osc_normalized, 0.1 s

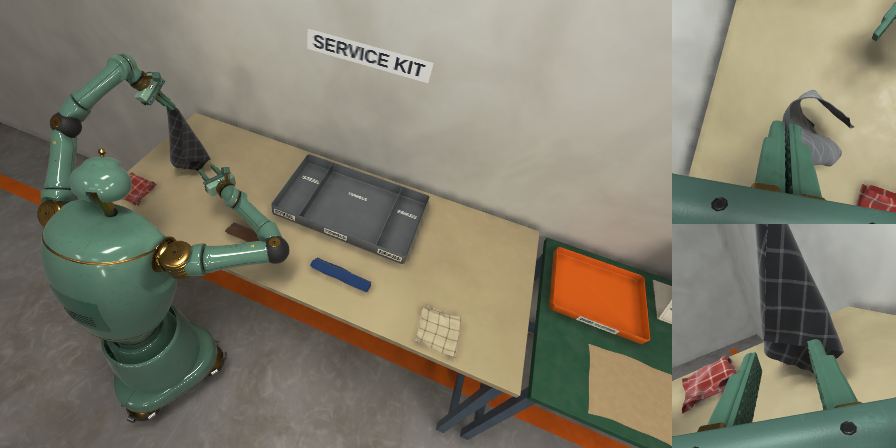R 537 -88 181, 47 88 -4, 88 -47 -1, 42. L 634 93 364, 35 -42 -84, -93 0 -38, 2. Base. Camera -358 -900 1287, 60 17 -78, 35 -93 7

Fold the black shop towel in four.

[0.000, 0.000, 0.000, 0.000, 0.000, 0.000, 0.24, 0.000, 0.000, 0.000, 0.000, 0.000, 0.000, 1.00, 0.000, 0.000, 0.000]
